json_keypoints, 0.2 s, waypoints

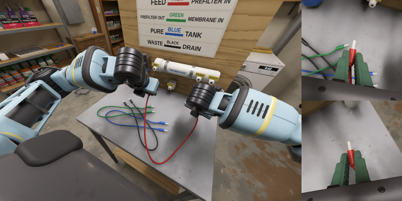R 601 -26 64, 55 -16 -82, -28 -96 0, 11. L 521 204 159, 58 1 -82, 2 -100 0, 11. Base. Head 27 43. Camera 205 38 443, 65 33 -68, 46 -89 0
{"right": {"points": [535.5, -6.5, 161.9, 605.8, -11.1, 63.5, 597.1, -41.1, 63.6]}, "left": {"points": [451.1, 202.5, 257.1, 520.9, 188.6, 159.2, 520.3, 219.9, 159.3]}, "base": [0.0, 0.0, 0.000], "head": [0.475, 0.753]}

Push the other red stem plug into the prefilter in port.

{"right": {"points": [521.4, -17.0, 208.9, 589.6, -20.5, 109.7, 585.6, -40.4, 109.7]}, "left": {"points": [461.4, 199.0, 267.1, 531.0, 189.5, 169.2, 530.9, 209.7, 169.3]}}
